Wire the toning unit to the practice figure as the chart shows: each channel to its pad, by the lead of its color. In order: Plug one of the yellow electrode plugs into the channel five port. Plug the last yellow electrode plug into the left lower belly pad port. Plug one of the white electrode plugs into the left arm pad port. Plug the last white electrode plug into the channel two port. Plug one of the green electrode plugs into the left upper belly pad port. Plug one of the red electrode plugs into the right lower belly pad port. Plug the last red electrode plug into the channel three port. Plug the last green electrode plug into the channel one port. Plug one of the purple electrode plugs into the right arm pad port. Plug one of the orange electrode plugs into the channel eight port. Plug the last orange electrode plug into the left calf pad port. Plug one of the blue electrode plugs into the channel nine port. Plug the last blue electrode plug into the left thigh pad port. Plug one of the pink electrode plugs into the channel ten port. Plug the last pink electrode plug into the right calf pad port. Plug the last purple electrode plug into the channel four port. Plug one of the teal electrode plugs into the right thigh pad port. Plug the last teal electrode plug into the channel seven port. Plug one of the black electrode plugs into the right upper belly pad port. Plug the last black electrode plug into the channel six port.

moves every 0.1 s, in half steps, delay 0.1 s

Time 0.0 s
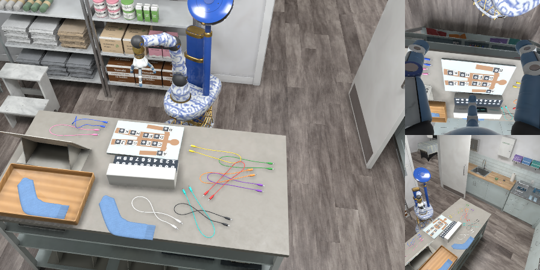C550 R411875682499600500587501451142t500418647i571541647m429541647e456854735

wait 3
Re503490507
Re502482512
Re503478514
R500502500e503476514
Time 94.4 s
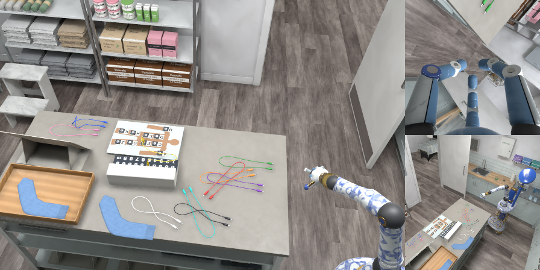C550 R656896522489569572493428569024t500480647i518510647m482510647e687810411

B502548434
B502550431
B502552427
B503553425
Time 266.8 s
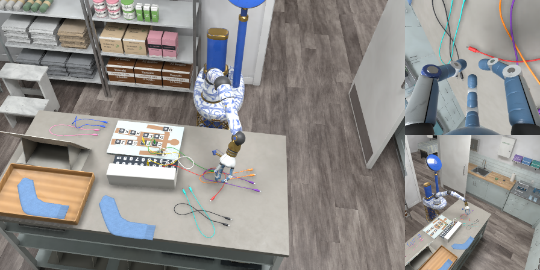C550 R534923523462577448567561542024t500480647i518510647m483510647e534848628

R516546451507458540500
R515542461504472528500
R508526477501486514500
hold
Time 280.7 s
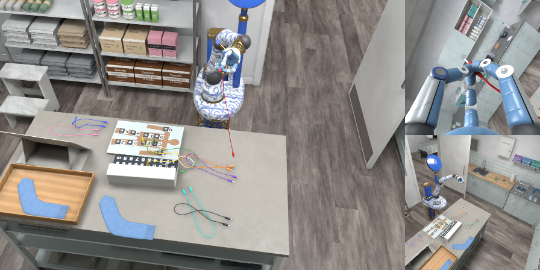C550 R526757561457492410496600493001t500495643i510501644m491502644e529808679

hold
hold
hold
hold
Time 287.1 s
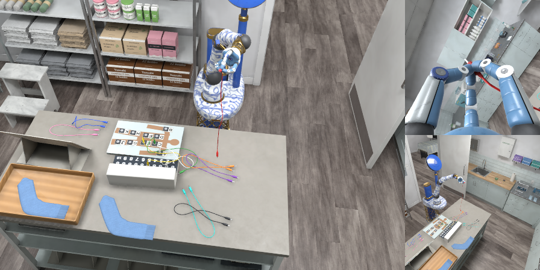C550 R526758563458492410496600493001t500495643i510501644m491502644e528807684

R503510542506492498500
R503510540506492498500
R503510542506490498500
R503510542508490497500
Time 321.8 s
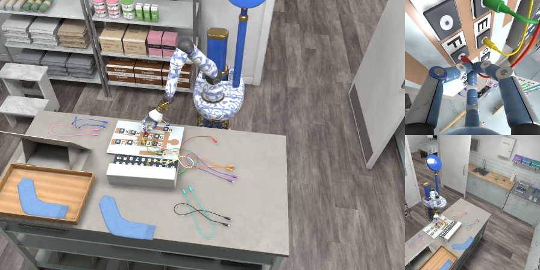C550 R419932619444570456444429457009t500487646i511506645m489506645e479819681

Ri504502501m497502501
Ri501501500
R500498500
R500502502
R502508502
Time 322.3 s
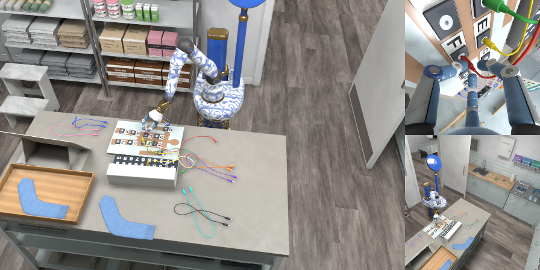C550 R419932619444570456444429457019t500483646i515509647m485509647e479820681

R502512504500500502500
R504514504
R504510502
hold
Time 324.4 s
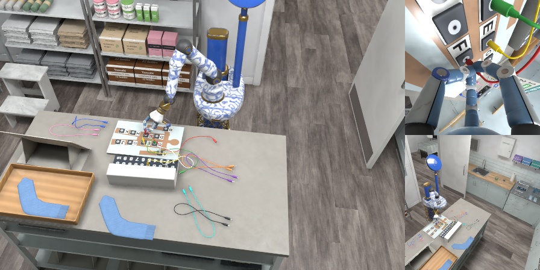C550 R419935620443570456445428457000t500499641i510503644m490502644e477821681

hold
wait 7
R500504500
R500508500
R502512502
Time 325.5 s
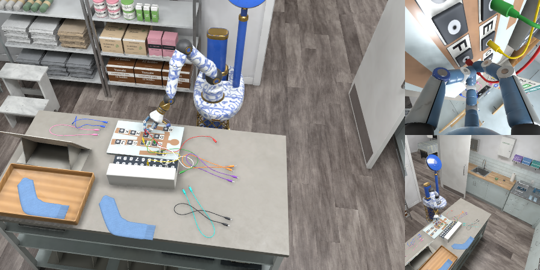C550 R419935620443570456445428457000t500499641i510503644m490503644e477821680

R502516502
R502518502
R500518500
R500520500t500516487
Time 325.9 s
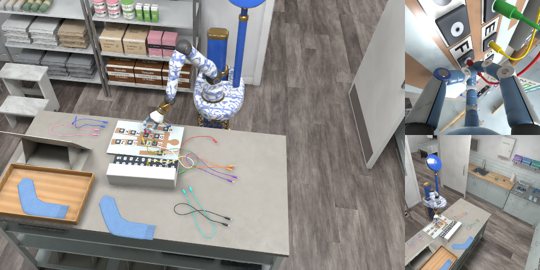C550 R420936620443569456445428457000t500501640i510504645m490503645e476822680

R502520500
R502518500
hold
R500510502
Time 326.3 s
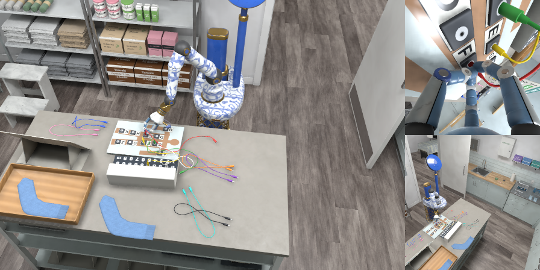C550 R420938620443569456446428457000t500501639i510504645m490502645e475823680

hold
hold
R500500500500500500500
hold
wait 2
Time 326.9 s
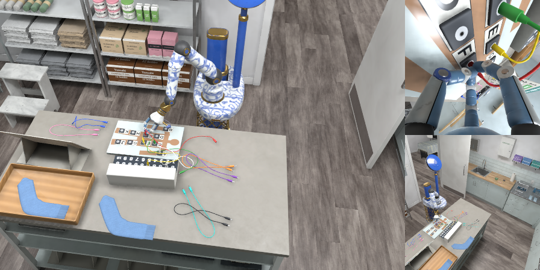C550 R420938620442569456446427457000t500501640i510504645m490502644e475823680

R500500500500500500500
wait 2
Rt500515487i467483469
Rt500514488i468484470m533485470
Rt500507494i476488481m525490481
Rt500493503i492498496m508499496
R502502502500500498500t500483506i504505502m496506502
Rt500483506i507507503m494508503
R500496502
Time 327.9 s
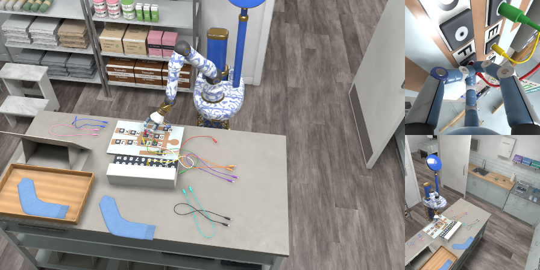C550 R420938620443569456445428457006t500490643i511505645m489504645e475823680

R502488504t500492502i506504501m495505501
R506482505t500493502i503502500m497502500
R513476509t500495501
R521466516t500499500
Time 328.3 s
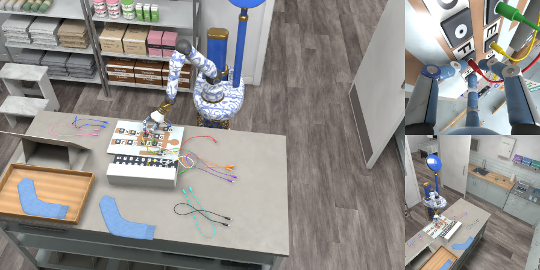C550 R421935621443569456445428457024t500480646i517510647m483510647e478820682

R524452520t500503500i497498500m503498500
R515432511499498508500t500504500i495497500m505497500
R506414498497496514500t500504501
R504402476495492506500t500504501i497498500
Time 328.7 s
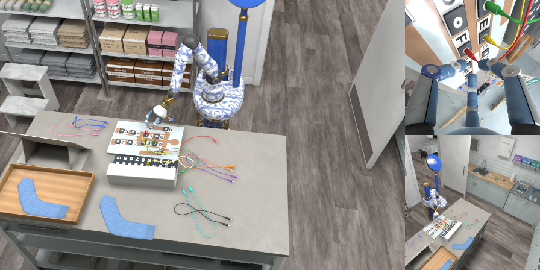C550 R425922624441566455449425457018t500482646i515509647m486508647e493812687

R508402451496486494500t500505498i493496497m507496497
R513428419498480478500t500513493i483490490m517490490
R519460394503476466500t500501500i501500500m499500500
R521482386515476467500i505503503
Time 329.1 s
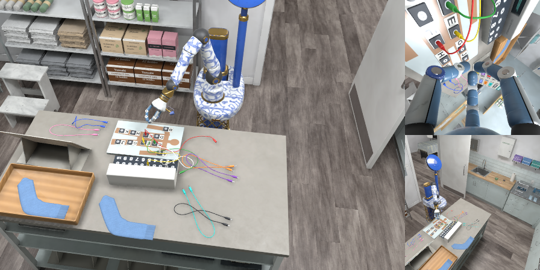C550 R428905610453571447447429453000t500491643i506503643m494503643e499809689

R525494386524478470500
R527500383530480473500
R524502382532482477500m499501501e448556402
R528506379533488483500e455572391
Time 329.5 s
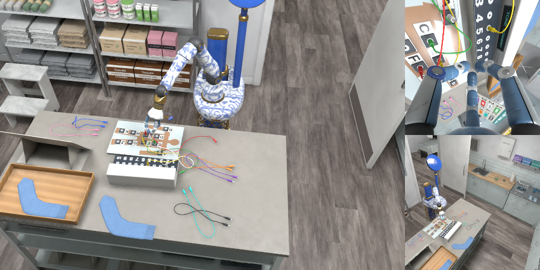C550 R434903585478588458443453432011t500486647i511507647m488506646e489819669

R530514379531494489500
R531530391526496494500
R530548407518498499500
R525552434508500501500
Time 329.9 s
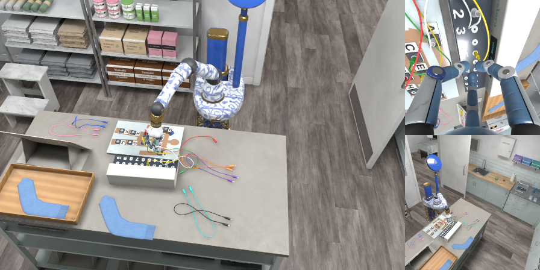C550 R440909561487597478443475422011t500486647i512507647m488507647e485840644

R518550456
R508530479
hold
R500500500
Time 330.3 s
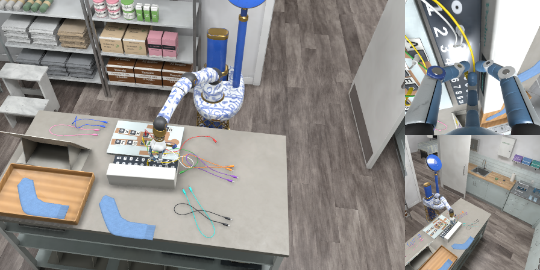C550 R444918553487597481443476421011t500486647i512507647m488507647e485846638

hold
Rt500501500m501500500
R491510515
R483522532
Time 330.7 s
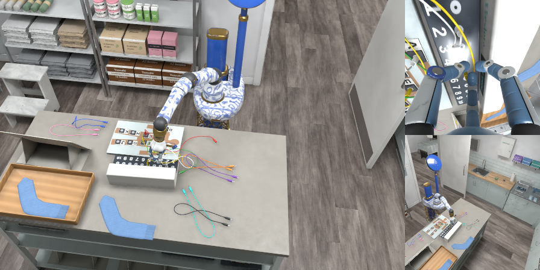C550 R444918553486597480443476421011t500487647i512507647m488507647e485845639

R483538532
R488552521
R495552508i499500500
R498546504
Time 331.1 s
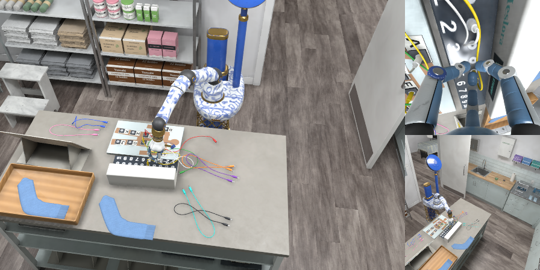C550 R440927558487597480443476421011t500487647i512507647m488507647e483845641

R511530509
R523510516i499499500
R530502520
R532502519t500498501
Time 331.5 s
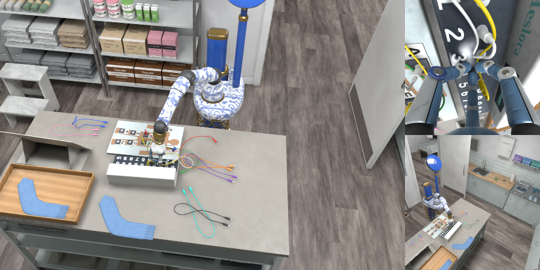C550 R443932561486597480443476421009t500489646i510507647m488507647e484841642

R534502519502500500500t500497501
R536500519i501499500
R536500517t500495502
R536502517i502499500
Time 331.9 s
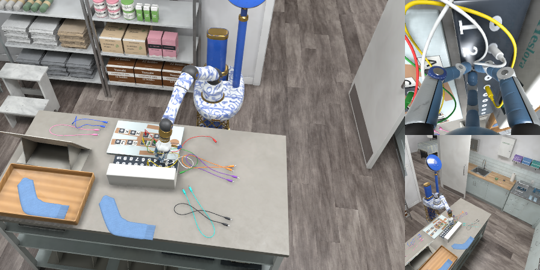C550 R451933565486597480443476421008t500489646i510507647m488507647e489836645

R535502515
R531500513t500494502i504499500m499500500
R508486503t500492500i509503500m494503500
R483468489t500495500i508504500
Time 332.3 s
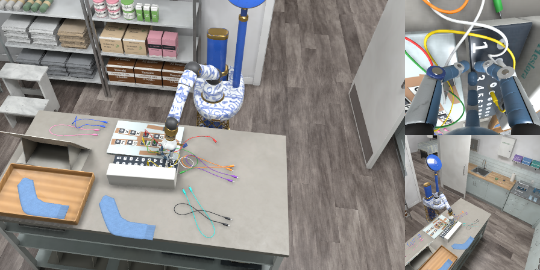C550 R457932568486597480443476421013t500484647i513506647m488507647e492832647

R466454481t500498499i504503500
R462444477
R462438477i499501500
R464442479
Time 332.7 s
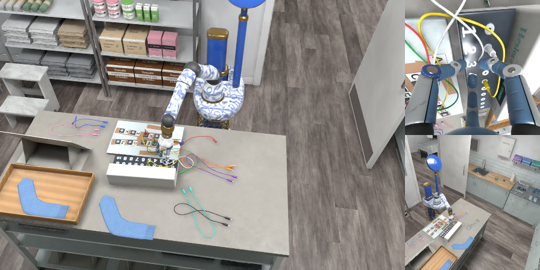C550 R450921564486597480443476421024t500480646i518510646m483510647e489834646

R477462486
R492486495
hold
hold
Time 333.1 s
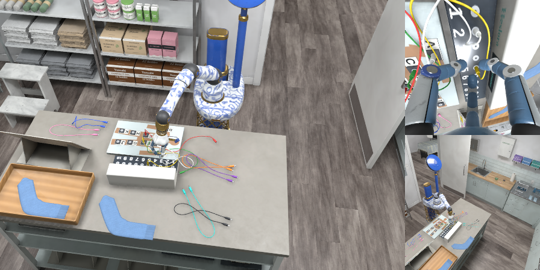C550 R446915562486597481443476421024t500480646i517510646m483510647e488836645

B499499500
B496496500
B492490500
B487484500
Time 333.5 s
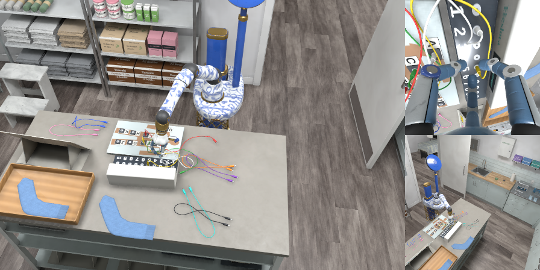C550 R445915564486597481443476421024t500480646i517510646m483510647e486836647

B483479500
B479475500
B475471499
B473468499
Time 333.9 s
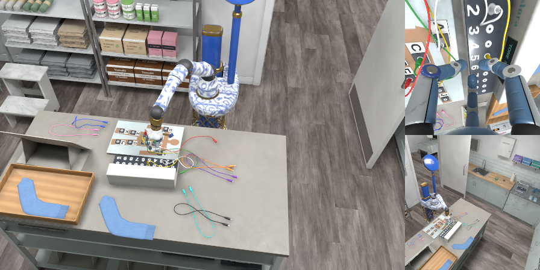C550 R434915574486597481443476421024t500480646i517510646m483510647e476836658

B471465500
B470464500
B470464500
B470465500
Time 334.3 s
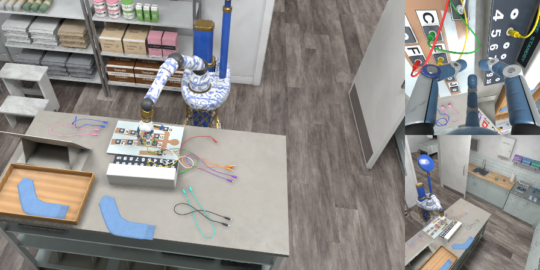C550 R419915588486597481443476421024t500480646i517510646m483510647e461836672

B471466499
B474469499
B477472500
B480477500
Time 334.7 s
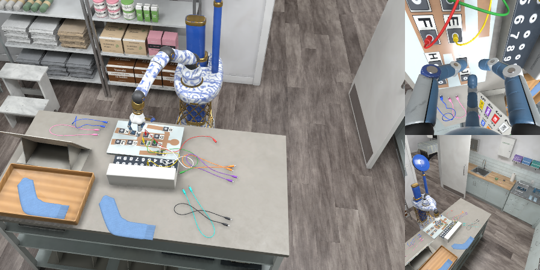C550 R406915601486597481443476421024t500480646i517510646m483510647e448835685

B484482500
B489487500
B494492500
hold
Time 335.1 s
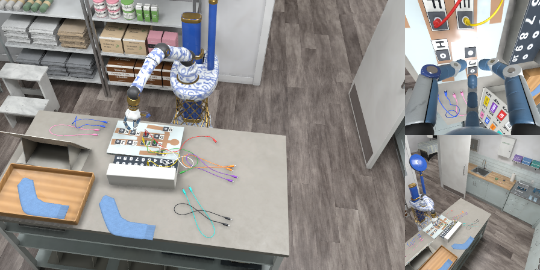C550 R400915607486597480443476421024t500480646i517510646m483510647e442835691

hold
hold
hold
R539486507496512494500
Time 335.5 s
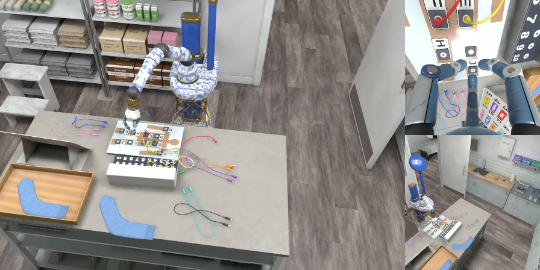C550 R400915607486597481443476421024t500480646i517510646m483510647e442835691

R582474515491526487500
R606478523488536481500
R618494524486542475500
R626502523485548469500
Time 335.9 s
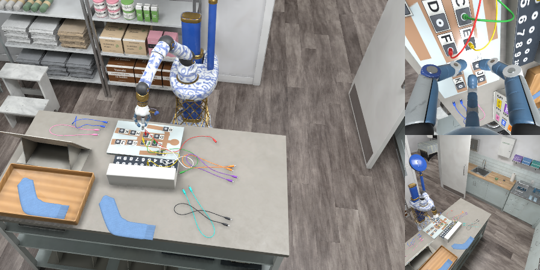C550 R423912611494596473422478441024t500480646i517510646m483510647e453824699

R627506525487552465500
R625508525489556461500
R625510525488558457500
R627510525490558455500
